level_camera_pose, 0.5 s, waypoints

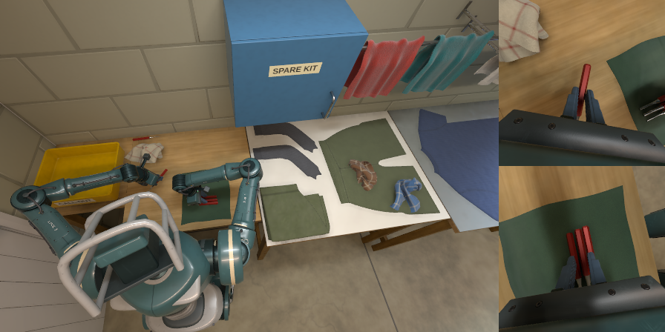R -198 1045 399, 33 94 4, 10 1 -100, 23. L -429 1011 495, 20 91 36, 88 0 -48, 14. Base. Camera 1080, 2 87 49, 100 -2 0
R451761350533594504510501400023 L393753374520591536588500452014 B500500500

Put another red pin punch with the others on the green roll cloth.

R458752351529596504517499401030 L393753374521591536587500450009
